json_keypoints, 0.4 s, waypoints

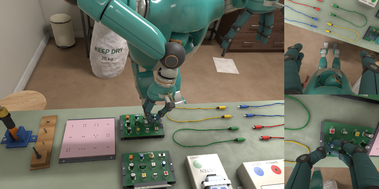R 442 -273 49, 4 -11 -99, -9 -99 11, 0, tips 0 -9 145, 12 11 147, -12 5 145. L 439 -2 297, 0 0 -100, 0 -100 0, 126, tips 0 75 145, 12 -74 147, -12 -74 147. Camera 815 -505 547, -67 32 -68, 37 93 7
{"right": {"points": [437.9, -259.4, 168.2, 443.2, -263.1, 48.0, 441.5, -282.9, 50.2], "thumb": [0.0, -9.5, 145.0], "index": [11.5, 10.7, 146.8], "middle": [-11.5, 4.6, 144.8]}, "left": {"points": [439.3, -2.4, 417.0, 439.2, -75.5, 297.1, 439.2, 70.6, 297.0], "thumb": [0.0, 75.1, 145.4], "index": [11.5, -74.0, 146.6], "middle": [-11.5, -74.0, 146.6]}}

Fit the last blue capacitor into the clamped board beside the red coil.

{"right": {"points": [437.7, -259.7, 166.6, 443.0, -263.0, 46.3, 441.2, -283.1, 48.5], "thumb": [0.0, -4.6, 143.2], "index": [11.5, 4.5, 144.6], "middle": [-11.5, 5.4, 144.9]}, "left": {"points": [439.2, -2.4, 417.0, 439.2, -75.6, 297.1, 439.1, 70.5, 297.0]}}
